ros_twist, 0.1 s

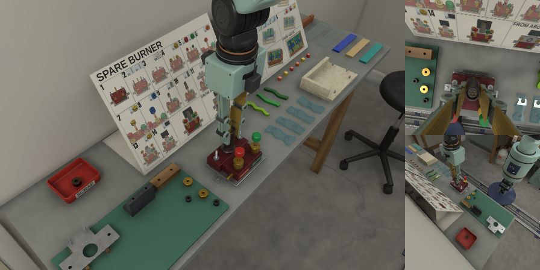R 773 -218 108, 0 0 -100, 0 -100 0, 31. Camera 408 293 753, 46 -51 -73, -74 -67 0

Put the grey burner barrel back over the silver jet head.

twist: {linear: {x: 0.002, y: -0.001, z: -0.010}, angular: {x: 0.01, y: 0.03, z: 0.01}}
gripper: {position: 0.043}
